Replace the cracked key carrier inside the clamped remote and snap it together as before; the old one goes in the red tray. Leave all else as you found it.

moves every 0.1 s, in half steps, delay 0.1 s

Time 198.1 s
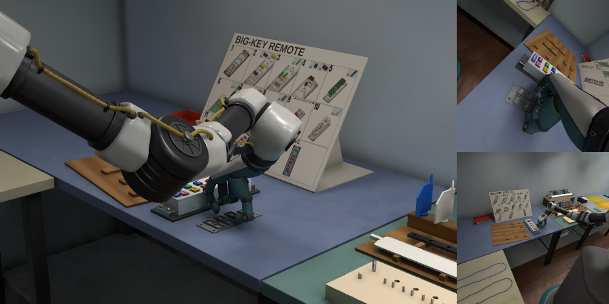C518 R500641579497600497433501574032t516515609i516580610m506544567r490540560l478540553e479584497

R496432497m500500505r500500502l500499505
R498438497m500499504r500500502
R498456497r500500502l501500504
Rr500500502
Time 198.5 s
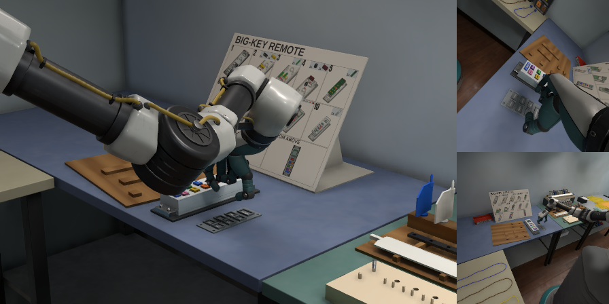C518 R500631579498600497433501574031t515515608i516579609m506543573r490540563l478539558e483580494

R497490499m500500501r500500502
hold
hold
hold
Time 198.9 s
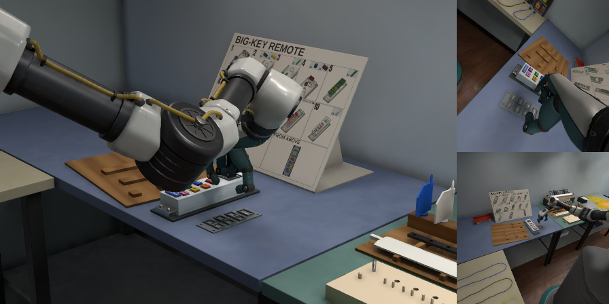C518 R500629579497600497433501574031t515515608i516579609m506543574r490540565l479539560e483579494

Rt500499501i500501502m500500501
Rt501495507i500507509m500501511
Rt504487514i503516515m499514535
Rt500479513i505520512m499537546
Rt500481507i505514505m501557535
